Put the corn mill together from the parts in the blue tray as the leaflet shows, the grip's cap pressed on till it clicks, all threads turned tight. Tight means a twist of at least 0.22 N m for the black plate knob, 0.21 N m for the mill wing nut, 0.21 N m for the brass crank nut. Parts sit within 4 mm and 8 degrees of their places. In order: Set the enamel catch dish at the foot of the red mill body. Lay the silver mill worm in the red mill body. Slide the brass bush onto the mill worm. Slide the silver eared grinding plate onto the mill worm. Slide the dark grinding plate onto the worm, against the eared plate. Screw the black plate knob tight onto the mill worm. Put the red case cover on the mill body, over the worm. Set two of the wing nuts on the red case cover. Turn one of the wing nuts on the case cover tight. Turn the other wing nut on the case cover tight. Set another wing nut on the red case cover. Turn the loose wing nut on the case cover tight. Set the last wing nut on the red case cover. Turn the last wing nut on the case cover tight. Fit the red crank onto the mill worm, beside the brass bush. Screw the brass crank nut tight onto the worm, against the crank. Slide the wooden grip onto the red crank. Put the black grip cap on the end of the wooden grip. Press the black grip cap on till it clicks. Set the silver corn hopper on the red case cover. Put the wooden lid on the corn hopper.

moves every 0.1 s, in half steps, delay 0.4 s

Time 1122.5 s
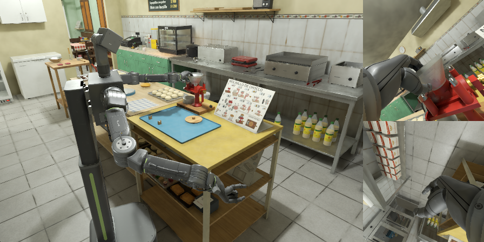C525 R553662428599500517500600501027t512512605i512566606m506537563r492534555l482533550e441624447 L515627716550569553457573447025t513480604i520442606m505442605r491466555l482467550e407614686

L490476493
L485460486
L482448481t500503500i500497499m500497500
L481442475496500499500t500506500i500494499m500494500
L482444468490502500500i500495500
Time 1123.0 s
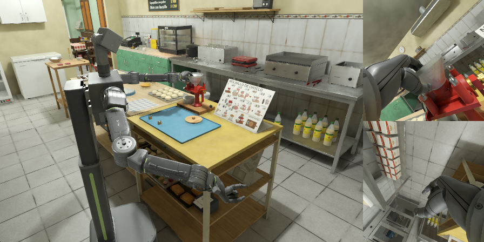C525 R553662428599500517500600501027t512512605i512566606m506537563r492534555l482533550e441624447 L515627716549569553456572447025t513480604i520442606m505442605r491466555l482467550e407614686

L487460457478504499500
L493478444467506500500e500482503
L497492435458508498500
L498500428453508499500
